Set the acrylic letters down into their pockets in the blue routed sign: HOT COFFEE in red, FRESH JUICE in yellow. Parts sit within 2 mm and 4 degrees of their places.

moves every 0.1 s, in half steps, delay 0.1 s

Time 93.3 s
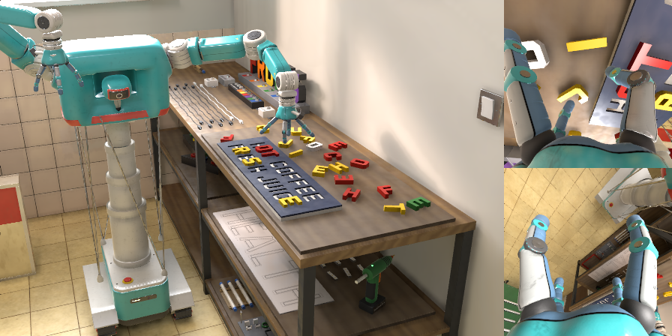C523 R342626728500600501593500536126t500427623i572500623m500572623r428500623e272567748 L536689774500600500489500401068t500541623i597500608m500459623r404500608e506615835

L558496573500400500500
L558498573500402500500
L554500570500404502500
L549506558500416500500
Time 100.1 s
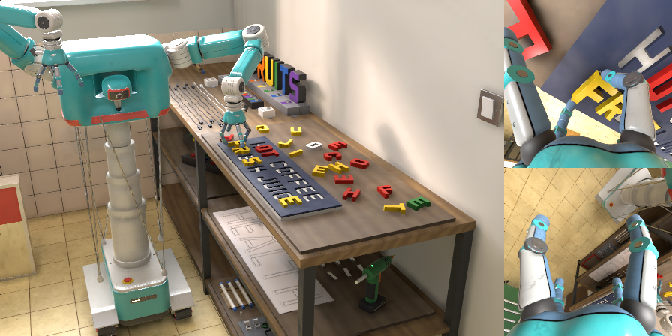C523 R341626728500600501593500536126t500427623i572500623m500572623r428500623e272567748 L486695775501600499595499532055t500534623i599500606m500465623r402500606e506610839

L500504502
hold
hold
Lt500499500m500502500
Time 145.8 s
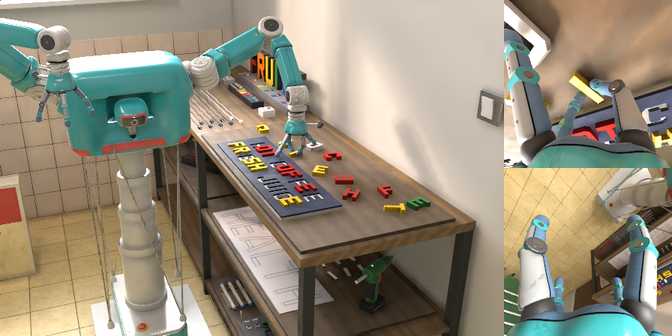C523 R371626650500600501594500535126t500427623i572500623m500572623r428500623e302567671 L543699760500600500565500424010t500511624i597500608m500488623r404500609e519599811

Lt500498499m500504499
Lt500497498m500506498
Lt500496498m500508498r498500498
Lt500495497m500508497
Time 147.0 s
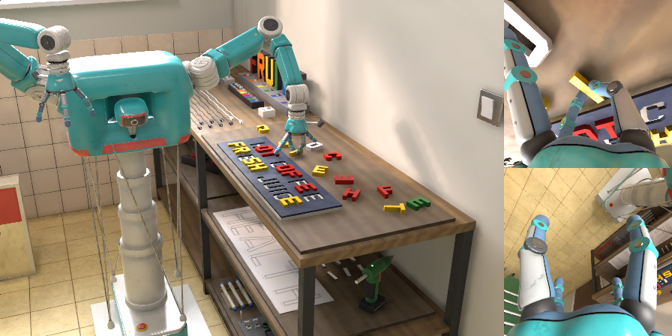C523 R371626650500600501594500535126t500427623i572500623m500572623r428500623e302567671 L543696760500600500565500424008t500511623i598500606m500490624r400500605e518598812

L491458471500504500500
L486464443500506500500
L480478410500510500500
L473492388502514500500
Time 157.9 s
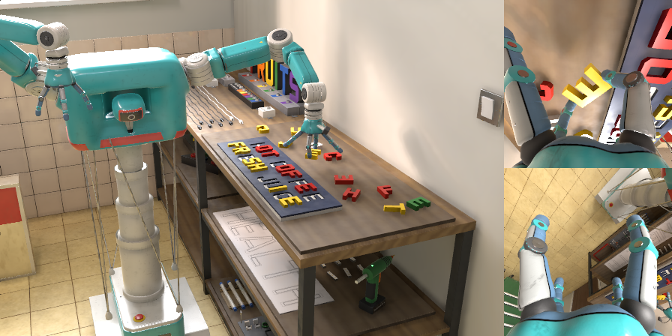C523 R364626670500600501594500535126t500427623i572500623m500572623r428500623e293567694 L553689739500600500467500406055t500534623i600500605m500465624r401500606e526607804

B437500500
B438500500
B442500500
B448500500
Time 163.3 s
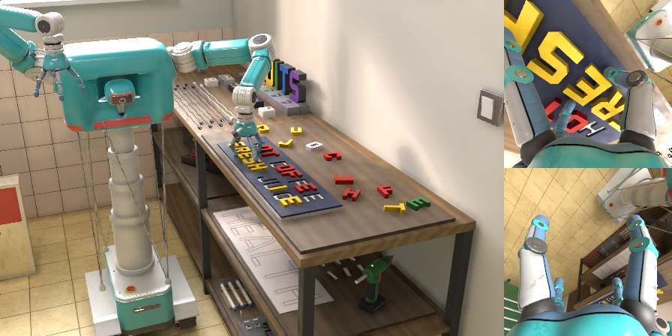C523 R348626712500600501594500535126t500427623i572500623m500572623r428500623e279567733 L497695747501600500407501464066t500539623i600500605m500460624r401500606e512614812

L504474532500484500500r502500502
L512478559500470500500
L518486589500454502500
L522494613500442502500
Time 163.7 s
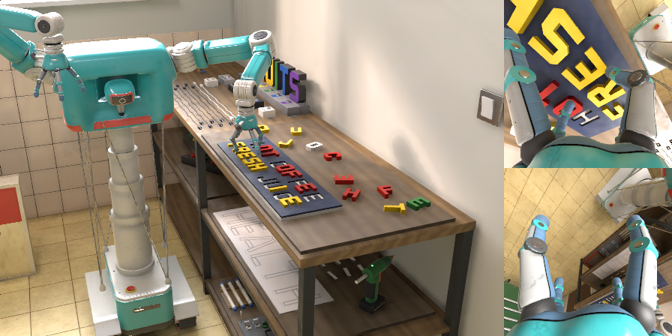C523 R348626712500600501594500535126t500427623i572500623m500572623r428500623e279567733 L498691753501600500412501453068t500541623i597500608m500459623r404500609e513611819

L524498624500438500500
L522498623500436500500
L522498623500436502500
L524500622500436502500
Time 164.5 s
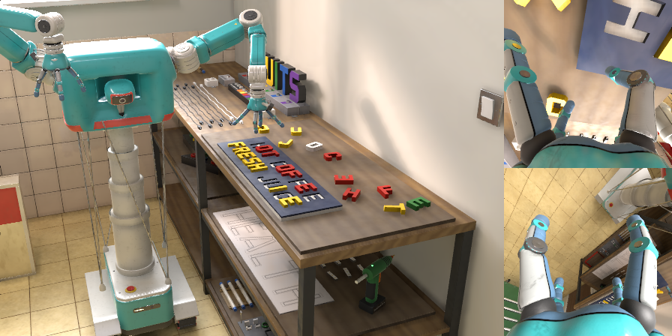C523 R348626712500600501594500535126t500427623i572500623m500572623r428500623e279567733 L508690806500600500487500401068t500541623i597500608m500459623r404500609e499599867

L518510591501452502500e453482548
L514516568502466500500e470490527
L510516540500480500500
L506510518500490500500
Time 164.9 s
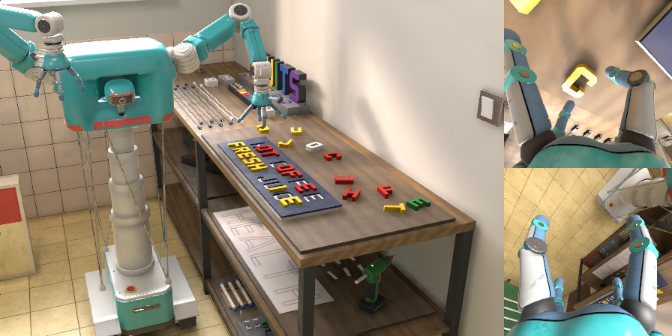C523 R348626712500600501594500535126t500427623i572500623m500572623r428500623e279567733 L512692826500600500523500403068t500541623i597500608m500459623r404500609e489595879

L500504506
hold
hold
hold
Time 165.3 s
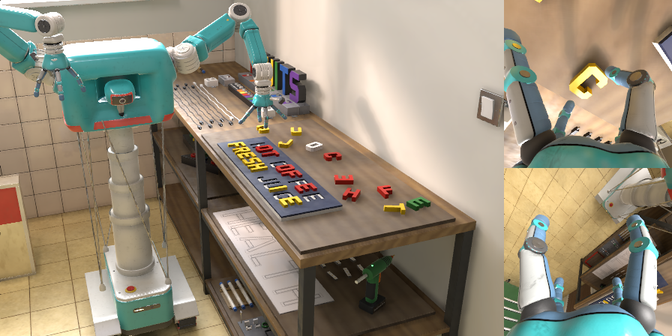C523 R348626712500600501594500535126t500427623i572500623m500572623r428500623e279567733 L512694828500600500528500404068t500541623i597500608m500459623r404500609e488595880

hold
L500502500
L501506502
L501514502500502500500
L501518502
L502516500
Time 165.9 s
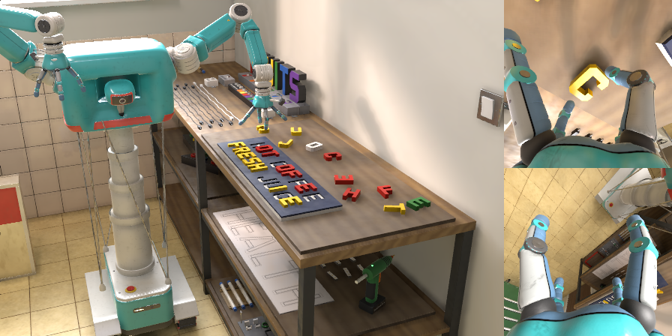C523 R348626712500600501594500535126t500427623i572500623m500572623r428500623e279567733 L512696828500600500527500404068t500541623i597500608m500459623r404500609e489596879

L500510500
hold
hold
hold
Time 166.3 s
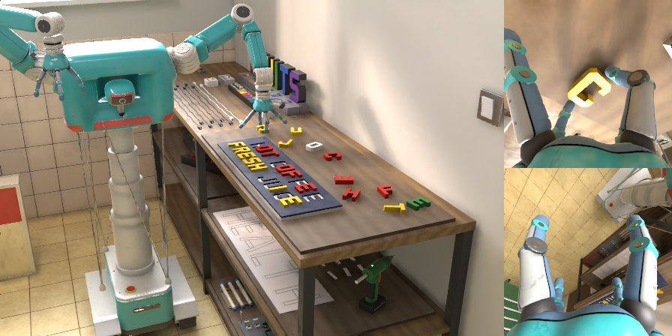C523 R348626712500600501594500535126t500427623i572500623m500572623r428500623e279567733 L513699828500600500527500404068t500541623i597500608m500459623r404500609e491596877

Lt500492500i502500498m500507500r496500496
hold
Lt500494500r496500496
Lt500497500m500504500
Lt500496499m500507500
Lt500495499m500509500
Lt500494499m500512499
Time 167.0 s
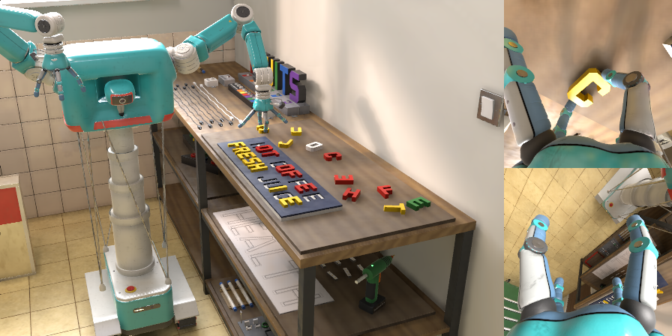C523 R348626712500600501594500535126t500427623i572500623m500572623r428500623e279567733 L513698828500600500527500404057t500535623i598500606m500464624r401500606e491596877

Lt500493498m500513498
Lt500491498m500514497
Lt500490498m500514496
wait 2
L500490500
L500480500
L500464502
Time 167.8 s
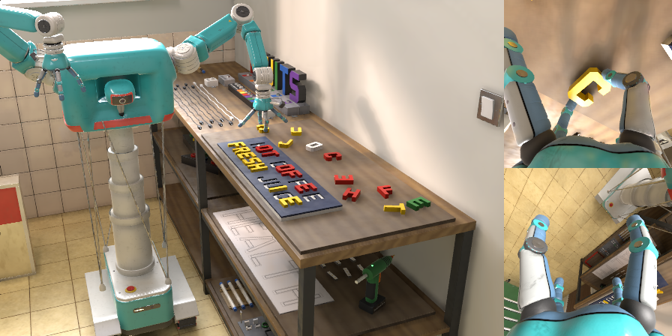C523 R348626712500600501594500535126t500427623i572500623m500572623r428500623e279567733 L513697828500600500527500404055t500535624i599500606m500466624r401500606e490596877

L500452502
L500458502
L500472500
L500486500
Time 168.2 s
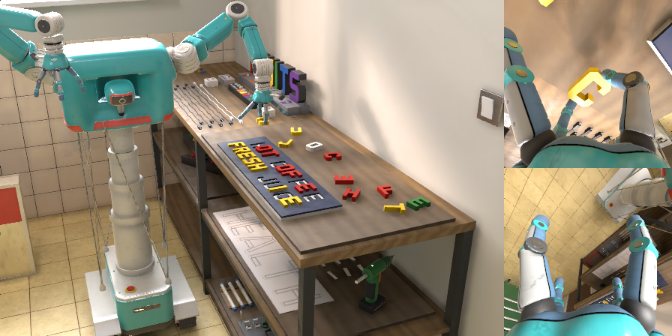C523 R347626712500600501594500535126t500427623i572500623m500572623r428500623e279567733 L513689828500600500527500404055t500535624i599500606m500466624r401500606e486594881

hold
hold
hold
B502500500
B508500500
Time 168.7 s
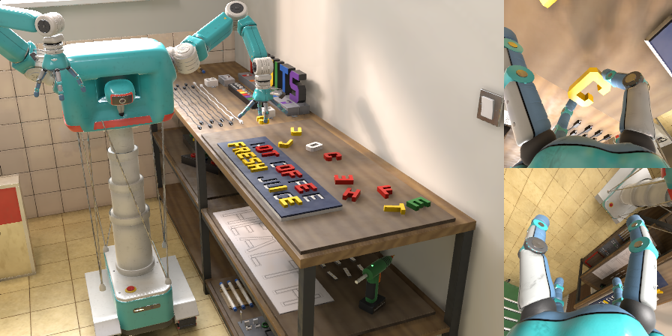C523 R348626712500600501594500535126t500427623i572500623m500572623r428500623e279567733 L513688828500600500527500404055t500535624i599500606m500466624r401500606e485594882

B516500500
B525500500
B534500500
B542500500
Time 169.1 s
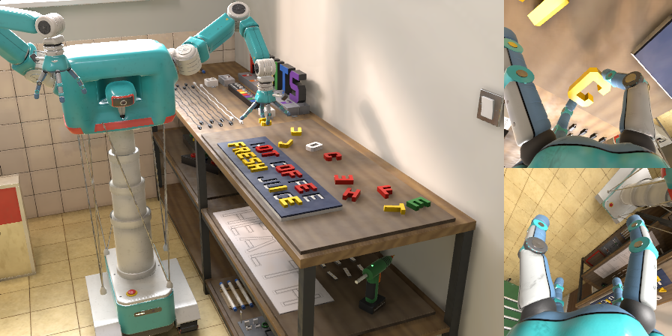C523 R351626704500600501594500535126t500427623i572500623m500572623r428500623e281567726 L516688820500600500527500404055t500535624i599500606m500466624r401500606e488594875

B549500500
B555500500
B561500500
B564500501
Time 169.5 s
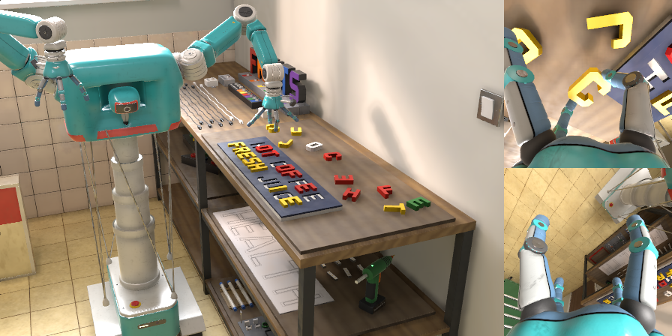C523 R358626683500600501594500535126t500427623i572500623m500572623r428500623e288567707 L524688799500600500527500404055t500535624i599500606m500466624r401500606e495594856

B567500501
B570500501
B570500501
B568500501
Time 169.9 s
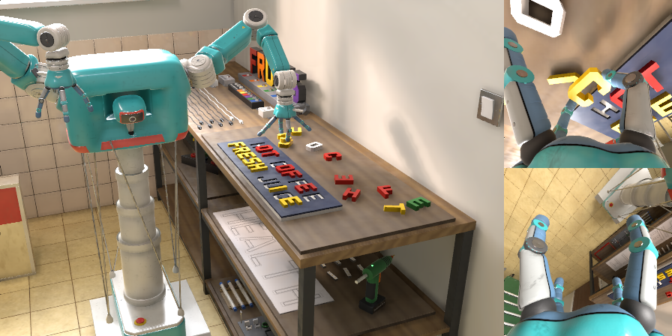C523 R369626655500600501594500535126t500427623i572500623m500572623r428500623e299567679 L534688771500600500527500404055t500535624i599500606m500466624r401500606e505594828

B567500501
B564500501
B559500501
B554500501
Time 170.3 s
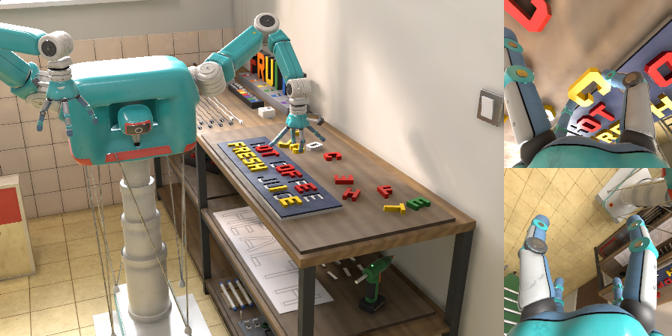C523 R379626628500600501594500535126t500427623i572500623m500572623r428500623e309567652 L544688745500600500527500404055t500535624i599500606m500466624r401500606e516594801

B547500501
B540500501
B532501501
B523501500
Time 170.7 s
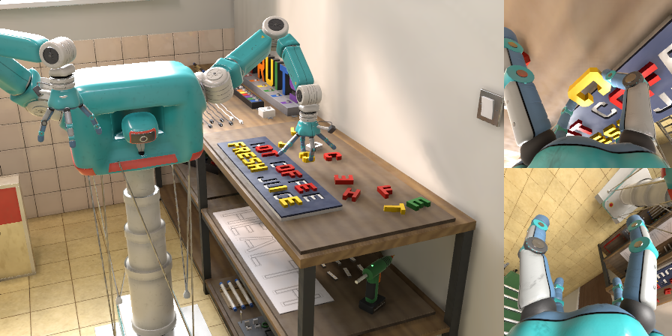C523 R386626610500600501594500535126t500427623i572500623m500572623r428500623e316567632 L551688727500600500527500404055t500535624i599500606m500466624r401500606e523594782

B514501498
hold
hold
B500500500
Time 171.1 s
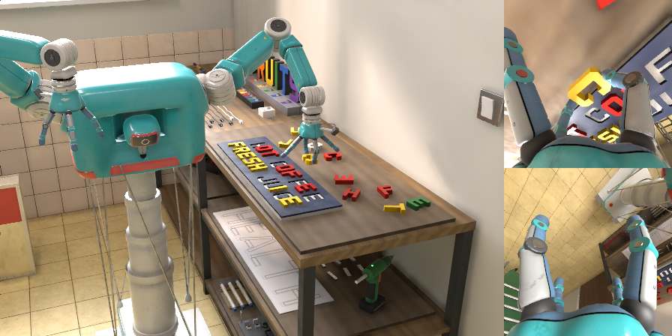C523 R389626605500600501593500536126t500427623i572500623m500572623r428500623e319567625 L553688723500600500527500404055t500535624i599500606m500466624r401500606e525594776

L496498493500492500500
L489498477500480500500
L476496450500456500500
L464496425500434500500
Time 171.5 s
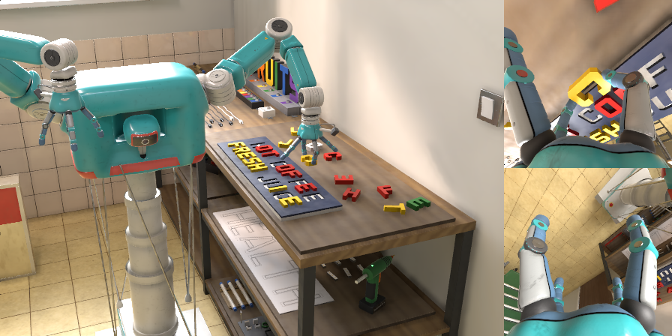C523 R389626605500600501593500536126t500427623i572500623m500572623r428500623e319567625 L551688719500600500538500408055t500535624i599500606m500466624r401500606e526594775

L457496410500422502500
L454496406500416502500
L455496404500412500500
L453498403500412500500
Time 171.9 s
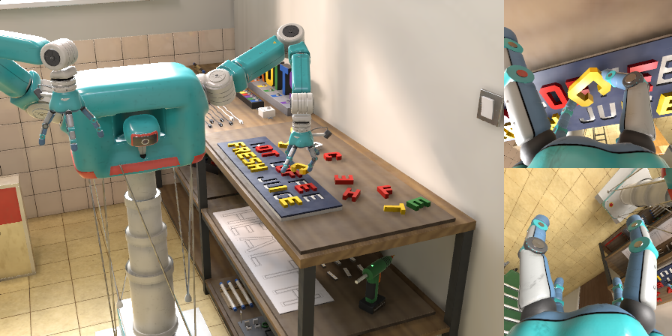C523 R389626605500600501593500536126t500427623i572500623m500572623r428500623e319567625 L542688699500600500583500444055t500535624i599500606m500466624r401500606e537597764

L453498401500410500500
L454498399500410500500
L457502410498418500500
L465510429498434501500e522526415
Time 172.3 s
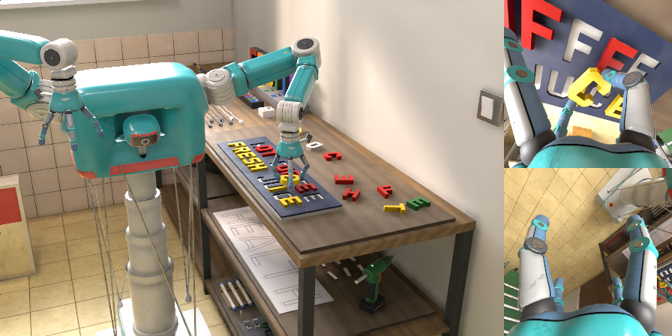C523 R389626605500600501593500536126t500427623i572500623m500572623r428500623e319567625 L532688677501600500600499506055t500535624i599500606m500466624r401500606e549605744

L477514453500456502500e512512437
L488510476500476500500e507508467
L496506493498488500500
hold
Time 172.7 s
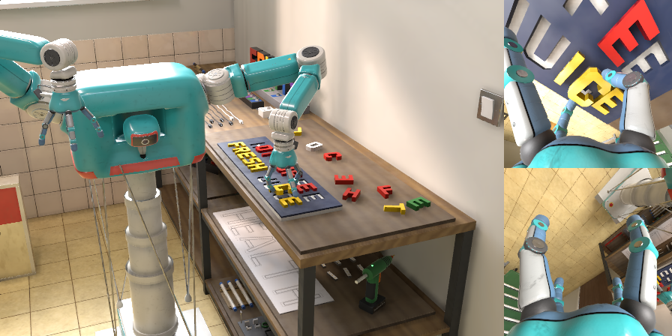C523 R388626605500600501593500536126t500427623i572500623m500572623r428500623e319567625 L527692668501600500594499534055t500535624i599500606m500466624r401500606e552609730

hold
hold
hold
hold
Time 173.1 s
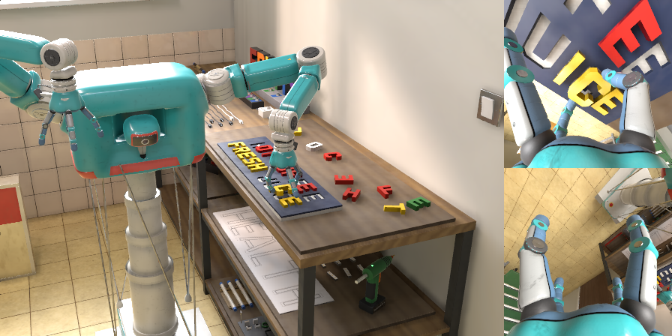C523 R388626605500600501593500536126t500427623i572500623m500572623r428500623e319567625 L528692668501600499594500535055t500535624i599500606m500466624r401500606e552609730

L498500500502500500500
L499502498502500499500
L499502498
L497502497
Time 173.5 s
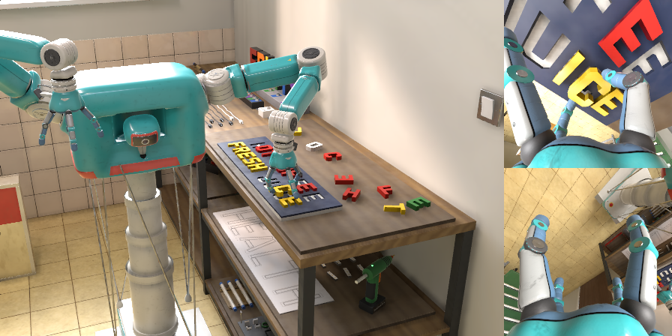C523 R388626605500600501593500536126t500427623i572500623m500572623r428500623e319567625 L527692668501600500593499535055t500535624i599500606m500466624r401500606e553610729

L498504500502500500500
L498504500
L500504500
L500504502
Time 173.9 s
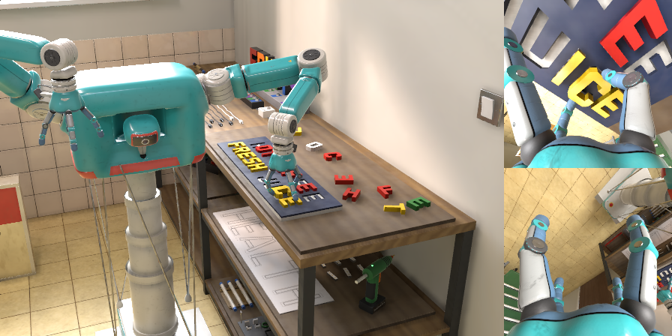C523 R389626605500600501593500536126t500427623i572500623m500572623r428500623e319567625 L527694667501600501593499535055t500535624i599500606m500466624r401500606e553610727

L500506502
L500506502
L500504502
L500502500
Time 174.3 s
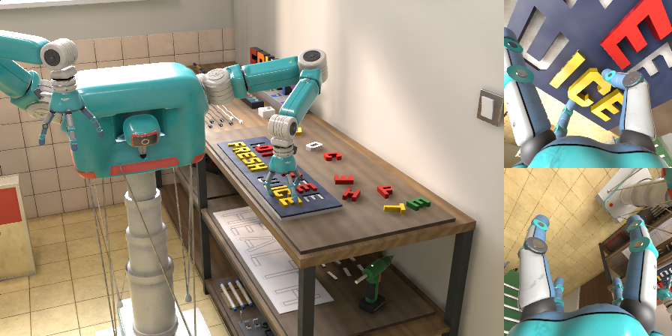C523 R388626605500600501593500536126t500427623i572500623m500572623r428500623e319567625 L527695667501600501593499535055t500535624i599500606m500466624r401500606e553611727

hold
L500500502t500498499m500501499
Lt500496499
Lt500495498m500502498
